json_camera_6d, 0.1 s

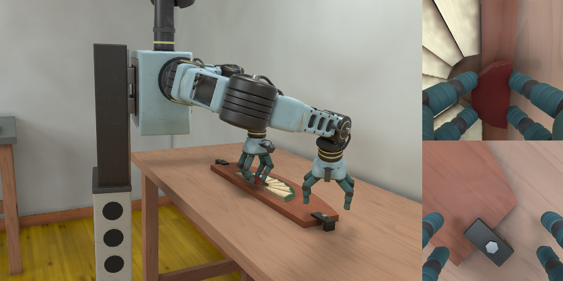R 309 153 1055, 9 85 51, 94 10 -33, 87, tips 19 -52 131, 19 51 131, -19 52 131, -19 -51 131. L 142 118 1285, -2 98 21, -89 7 -45, 25, tips 19 21 130, 19 -20 130, -19 -20 131, -19 20 131. Base. Camera 453, 3 -97 -22
{"right": {"position": [0.309, 0.153, 1.055], "rotation": [0.334, -0.510, 0.792, 0.938, 0.098, -0.333], "gripper": 0.087, "thumb": [0.019, -0.052, 0.131], "index": [0.019, 0.051, 0.131], "middle": [-0.019, 0.052, 0.131], "ring": [-0.019, -0.051, 0.131]}, "left": {"position": [0.142, 0.118, 1.285], "rotation": [0.453, 0.201, -0.869, -0.891, 0.075, -0.448], "gripper": 0.025, "thumb": [0.019, 0.021, 0.130], "index": [0.019, -0.020, 0.130], "middle": [-0.019, -0.020, 0.131], "ring": [-0.019, 0.020, 0.131]}, "base": [0.000, 0.000, 0.000]}

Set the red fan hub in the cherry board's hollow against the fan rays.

{"right": {"position": [0.309, 0.153, 1.055], "rotation": [0.335, -0.511, 0.792, 0.938, 0.098, -0.333], "gripper": 0.087, "thumb": [0.019, -0.052, 0.131], "index": [0.019, 0.052, 0.131], "middle": [-0.019, 0.051, 0.131], "ring": [-0.019, -0.052, 0.131]}, "left": {"position": [0.142, 0.120, 1.285], "rotation": [0.446, 0.193, -0.874, -0.895, 0.073, -0.440], "gripper": 0.009, "thumb": [0.019, 0.010, 0.127], "index": [0.019, -0.004, 0.124], "middle": [-0.019, -0.003, 0.124], "ring": [-0.019, 0.003, 0.125]}, "base": [0.000, 0.000, 0.000]}
